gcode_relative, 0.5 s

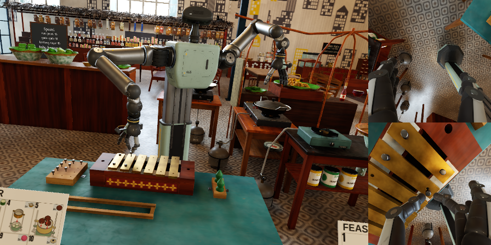R 316 -440 948, -7 -3 -100, -94 -34 8, 15, tips 0 -18 144, 23 84 142, 0 15 145, -23 84 142. L 314 463 1305, 0 0 -100, 0 -100 0, 126, tips 0 76 145, 23 -74 147, 0 -74 147, -23 -74 147. Base. Camera 1542 -759 1517, -85 43 -31, 42 90 9

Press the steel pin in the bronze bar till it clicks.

T1 G91 G1 X-12.5 Y-4.3 Z-11.1 A-0.1 B-0.6 C0.0 S18.9
T1 M100 (index) 0.0 10.6 -7.8
T1 M100 (middle) 0.0 0.9 0.4
T1 M100 (ring) 0.0 6.6 -5.1
T2 G91 G1 X-0.2 Y0.3 Z-0.1
